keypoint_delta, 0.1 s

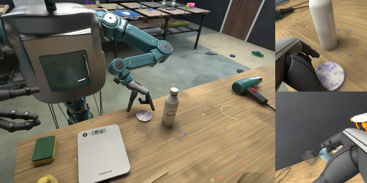R -251 271 299, 90 18 41, 41 0 -91, 96, tips 15 -12 123, 21 106 124, 4 106 125. L 32 511 540, 4 89 -45, -99 0 -10, 72, tips 15 12 123, 16 -105 124, 6 -44 74. Camera 1433, 2 60 80, 100 -3 0

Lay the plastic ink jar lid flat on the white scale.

R500500500500500500500500500 L500500500505499500496499499t500500500i500500500m500500500
